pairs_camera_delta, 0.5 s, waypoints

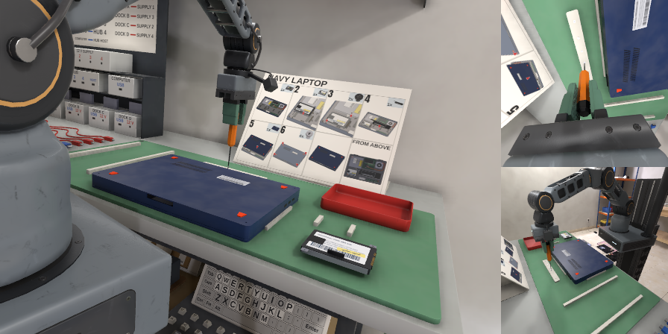R -42 -117 819, -12 96 27, -50 18 -85, 18. Base. Camera 257, 12 -96 -27

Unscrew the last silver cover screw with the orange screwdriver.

position x=+0 y=+0 z=+0 rotation rx=+0.1 ry=-0.3 rz=-0.1 grip=-9 | base forward=+0 left=+0 turn_left=+0.0
